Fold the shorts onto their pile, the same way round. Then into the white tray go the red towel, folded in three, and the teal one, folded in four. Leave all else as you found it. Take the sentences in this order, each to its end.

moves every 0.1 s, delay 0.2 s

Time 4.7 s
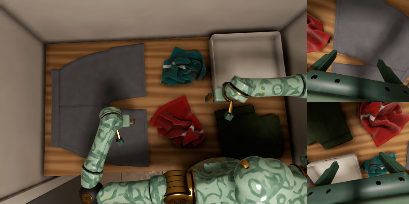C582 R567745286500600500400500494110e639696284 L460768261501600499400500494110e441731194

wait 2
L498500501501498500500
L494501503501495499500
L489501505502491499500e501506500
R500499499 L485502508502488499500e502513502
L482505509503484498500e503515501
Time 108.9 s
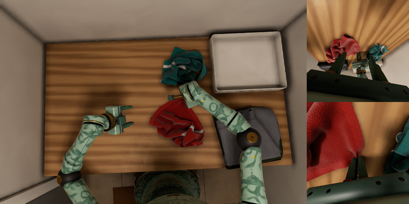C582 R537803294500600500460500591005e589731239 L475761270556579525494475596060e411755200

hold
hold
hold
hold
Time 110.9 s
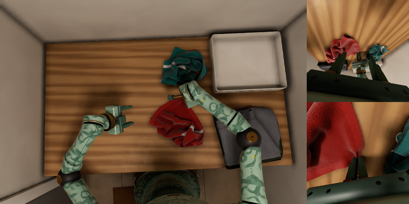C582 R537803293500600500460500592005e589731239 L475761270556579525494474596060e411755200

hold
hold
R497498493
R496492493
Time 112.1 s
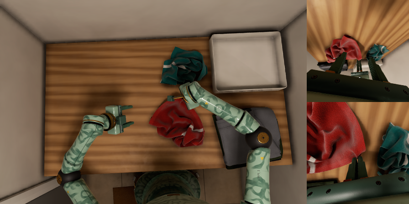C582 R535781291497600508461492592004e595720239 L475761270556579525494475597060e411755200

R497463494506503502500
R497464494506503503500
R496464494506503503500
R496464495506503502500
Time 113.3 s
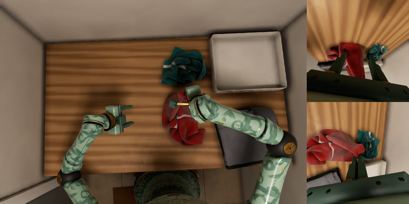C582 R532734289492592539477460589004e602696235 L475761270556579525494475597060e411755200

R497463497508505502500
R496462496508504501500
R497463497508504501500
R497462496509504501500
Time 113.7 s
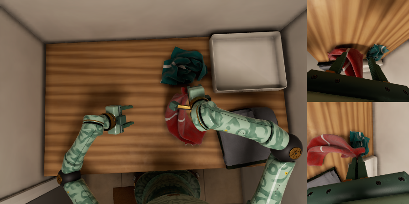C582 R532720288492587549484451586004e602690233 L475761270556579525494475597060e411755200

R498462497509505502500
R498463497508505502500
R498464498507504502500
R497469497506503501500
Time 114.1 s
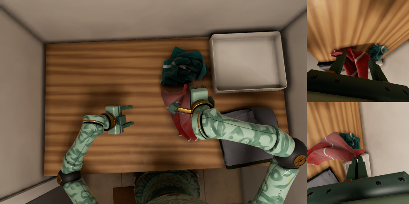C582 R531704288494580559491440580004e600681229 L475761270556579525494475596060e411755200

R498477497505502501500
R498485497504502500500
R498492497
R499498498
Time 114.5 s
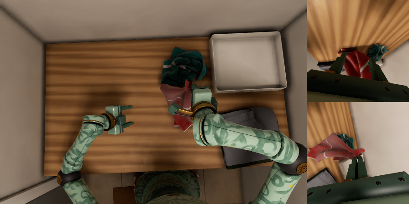C582 R531691288496575566495434575004e598674225 L475761270556579525494475596060e411755200

hold
hold
hold
hold
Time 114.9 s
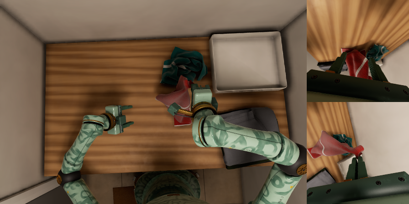C582 R531691288497574567495433574004e597673225 L475761270556579525494475597060e411755200

R497500497
R496500498
R494500497
hold
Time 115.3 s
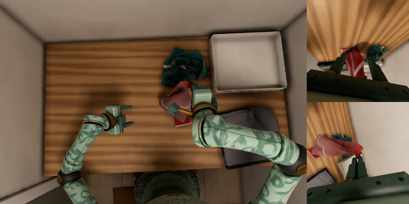C582 R530691287497574567495433574004e597673225 L475761270556579525494475596060e411755200

R498500497
hold
hold
hold
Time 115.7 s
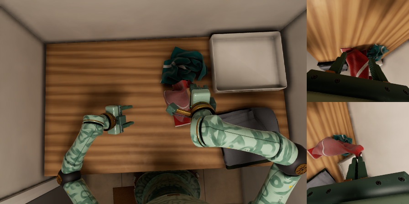C582 R529691288497574567495433574004e596673225 L475761270556579525494475597060e411755200

hold
hold
hold
hold
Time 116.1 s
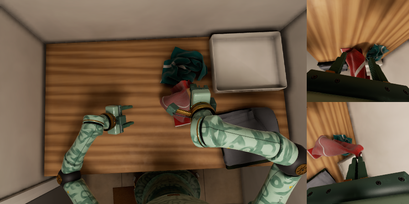C582 R529691288497574567495433574004e596673225 L475761270556579525494475597060e411755200

hold
hold
hold
hold
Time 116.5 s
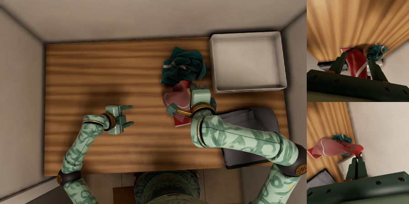C582 R529691288497574567495433574004e596673225 L475761270556579525494475597060e411755200

hold
hold
hold
hold
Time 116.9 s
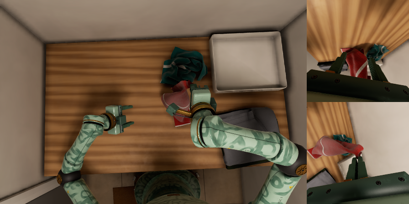C582 R529691288497574567495433574004e597673225 L475761270556579525494475597060e411755200

hold
hold
hold
hold
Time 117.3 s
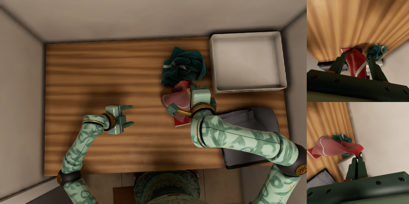C582 R529691288496574567495433574004e596673225 L475761270556579525494475597060e411755200

hold
hold
hold
hold
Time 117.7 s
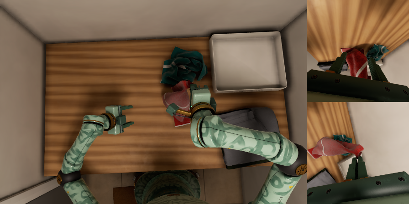C582 R529691288496574567495433574004e596673225 L475761270556579525494475597060e411755200

hold
hold
hold
hold
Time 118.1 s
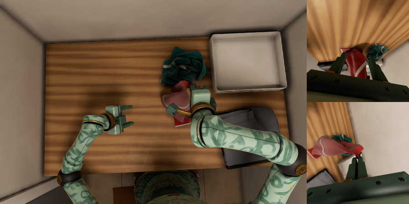C582 R530691287497574567495433574004e597673225 L475761270556579525494475596060e411755200

hold
hold
hold
hold
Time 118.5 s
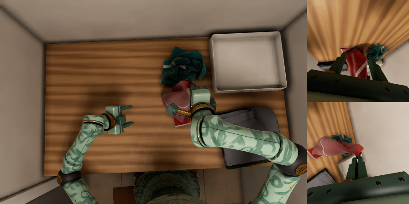C582 R530691287497574567495433574004e597673225 L475761270556579525494475596060e411755200

hold
hold
hold
hold
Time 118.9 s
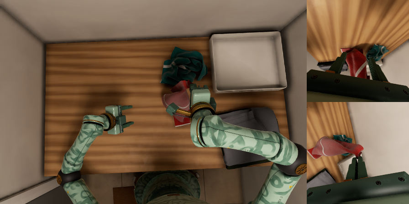C582 R530691287497574567495433574004e596673225 L475761270556579525494475597060e411755200

hold
hold
hold
hold
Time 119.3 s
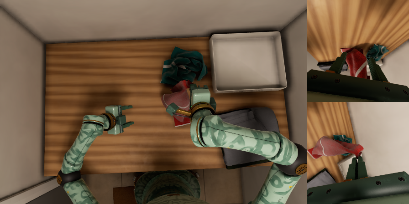C582 R529691288497574567495433574004e596673225 L475761270556579525494475597060e411755200

hold
hold
hold
hold
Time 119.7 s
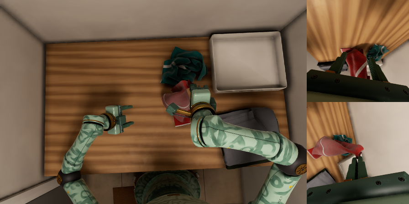C582 R529691288496574567495433574004e596673225 L475761270556579525494475597060e411755200

hold
hold
hold
hold
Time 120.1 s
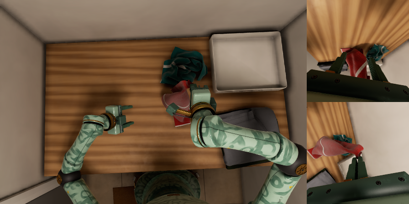C582 R529691288496574567495433574004e597673225 L475761270556579525494475597060e411755200

hold
hold
hold
hold
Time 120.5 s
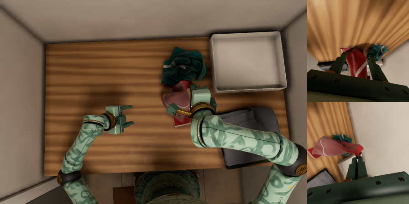C582 R529691288497574567495433574004e596673225 L475761270556579525494475597060e411755200

hold
hold
hold
hold
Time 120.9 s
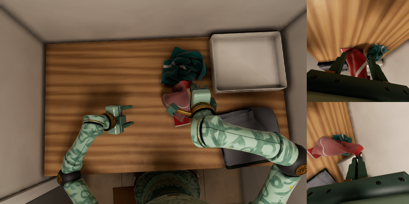C582 R529691288496574567495433574004e596673225 L475761270556579525494475597060e411755200

hold
hold
hold
hold
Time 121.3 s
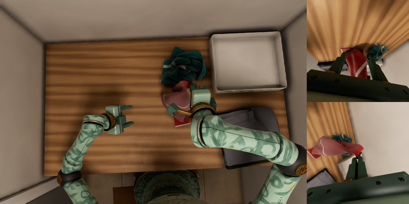C582 R529691288496574567495433574004e596673225 L475761270556579525494475597060e411755200

hold
R498499497500498501500 L499499499500500499500
R498500498500496501500 L501499500499500497497
R498500499501493500500 L503498501499501495500
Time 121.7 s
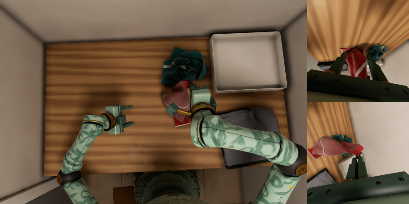C582 R530691287496574567495433574004e597673225 L475761270556579524494475597060e411755200

R498500500501490500500 L504497502499501493500
R498500499500487500500 L505496502498501492500
R499499499500486500500e503521512 L505495503498500491497
R498500499500486500500 L505495503498501491500
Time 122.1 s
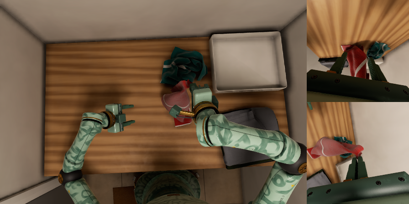C582 R529691288488574566487433573004e599675225 L477760271562575522493477597057e412756200

R498500499500486500500 L505495503498501491500
R498500500500486500500 L506495504497501491500
R498498499500486501500 L505495503497501491496
R499500499500486501500 L505495503498501491500
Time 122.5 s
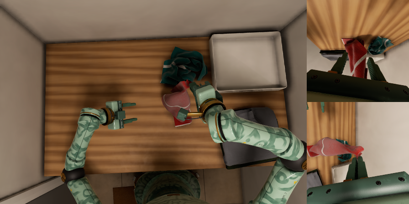C582 R529690289474574562470433568004e605681227 L480757273573567517492483598054e415758202

R498499498500486501500 L505495503498501491500
R499500499500486500500 L506496504498501491500
R498499498500486500500 L505495503498500491496
R499500499500486500500 L505496504497500491500
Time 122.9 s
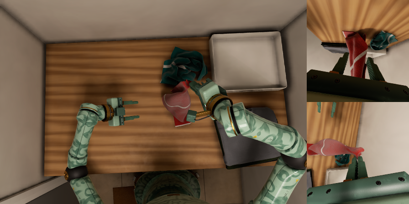C582 R529690289463574556459433562004e607684228 L482756275580559514492487599050e417759203

R498499497501486500500 L504495503498501491500
R499500499500486501500 L505495503498501491500
R499499497500486501500 L505495502498501491496
R499500498500486500500 L505495503497501491500
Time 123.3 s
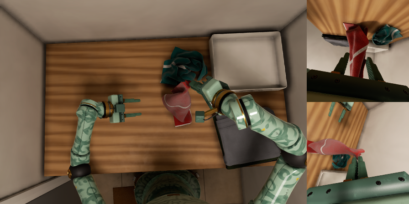C582 R529690290452574547447433552004e609686229 L485754277587549511492492599046e420760204

R498500497500487500500 L504495503497501491500
R498500498500488500500 L504495503498501492500
R499500497500489500500 L504496502499501493500
R499500497500491500500 L503497501499500495500
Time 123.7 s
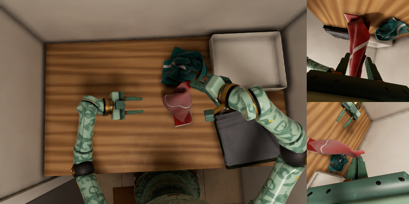C582 R529690290443574536437433540004e609689230 L487751279593536506494498600042e424762207

R499501497500494500500 L501498500499500496497
L499498499500500497497
R499501497500499500500
L499500498500499500500
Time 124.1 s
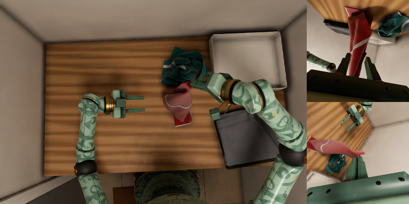C582 R529690290440574530434433534004e609689230 L489750280595531505495500600039e425762207

hold
hold
hold
hold
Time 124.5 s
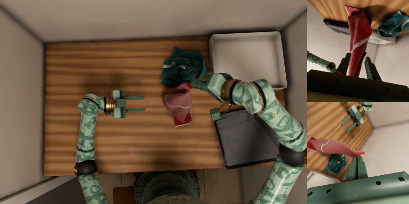C582 R529690290440574530434433533004e608689230 L489750280595531506494500600039e425762207

hold
hold
hold
hold
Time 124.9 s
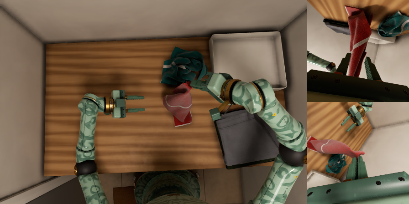C582 R529690290440574530434433533004e609689230 L489750280595531506494500600039e426762207

L497500498
R499500496 L495500497
L496500497
hold
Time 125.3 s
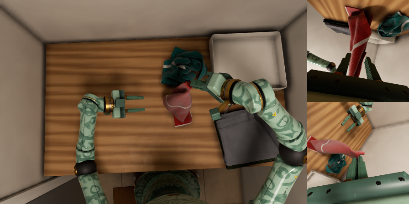C582 R530690290440574530434433533004e609689230 L488750280595531506494500600039e425762207

hold
hold
hold
hold
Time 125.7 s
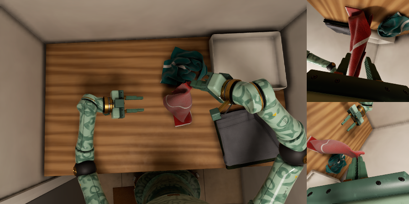C582 R530690290440574530434433533004e609689230 L488750280595531506494500600039e425762207

hold
hold
hold
hold
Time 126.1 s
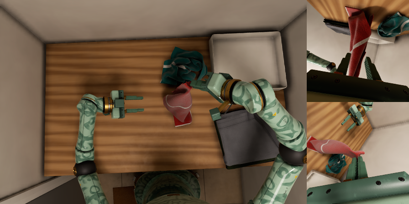C582 R530690290440574530434433533004e609689230 L488750280595531506494500600039e425762207

hold
hold
hold
hold
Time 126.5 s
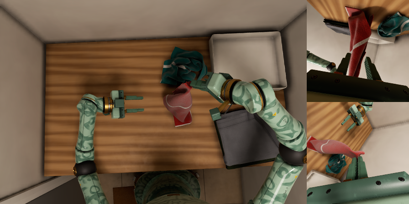C582 R529690290440574530434433533004e609689230 L488750280595531506494500600039e425762207

hold
hold
hold
hold
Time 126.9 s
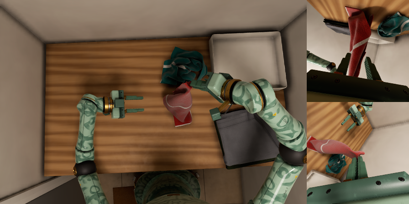C582 R529690290440574530434433533004e609689230 L488750280595531506494500600039e425762207

hold
hold
hold
hold
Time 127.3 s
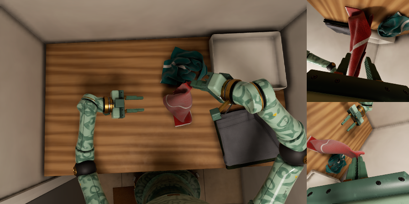C582 R529690290440574530434433533004e609689230 L488750280595531506494500600039e425762207

hold
hold
hold
hold
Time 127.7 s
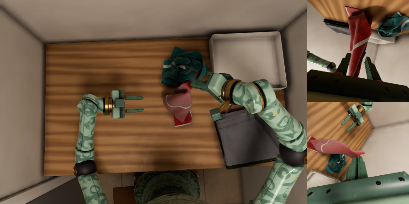C582 R529690290440574530434433533004e609689230 L488750280595531506494500600039e425762207

hold
hold
hold
hold
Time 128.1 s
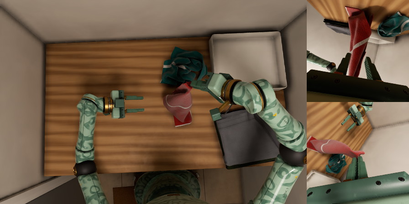C582 R529690290440574530434433533004e609689230 L488750280595531506494500600039e425762207

hold
hold
hold
R498500497 L498499498
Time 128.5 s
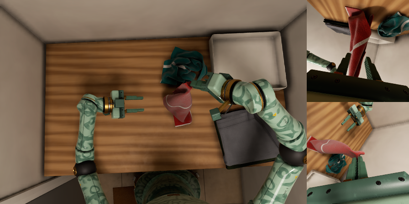C582 R530690290440574530434433533004e609689230 L488750280595531506494500600039e425762207

R498496497501500501500 L498496498
R498491496502501503500 L499491498500500499500
R499484495503502505500 L499484498500500498500
R499480496503503506500 L499478498500500497500
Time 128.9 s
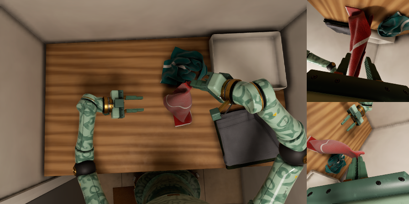C582 R529688290439573532435431533004e609689230 L488748280595530505494500600039e425762207

R498473495505503507500 L499473497501500497500
R498472496505503508500 L499471499501500497500
R497469494505504509500 L498469498501500496500e511484518
R498471496505504509500 L499470499500499496500e512484518
